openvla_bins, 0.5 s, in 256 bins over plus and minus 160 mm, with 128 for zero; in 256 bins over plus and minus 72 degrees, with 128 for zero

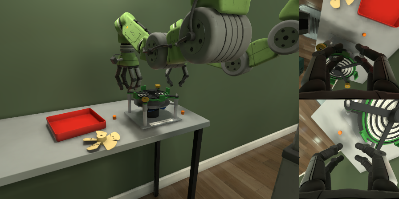R 133 -83 958, -3 94 33, -100 -5 6, 30, tips 18 -23 147, 18 23 147, -18 23 147, -18 -23 147. L -92 -54 826, -1 95 31, -79 -20 58, 30, tips 19 23 147, 18 -23 147, -18 -23 147, -18 23 147. Base. Camera 1205, 2 -95 -32

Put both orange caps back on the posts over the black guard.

151 201 142 128 128 128 60 128 128 128 128 128 128 128 128 128 128 128 128 86 178 175 128 128 128 60 128 128 128 128 128 128 128 128 128 128 128 128 128 128 128
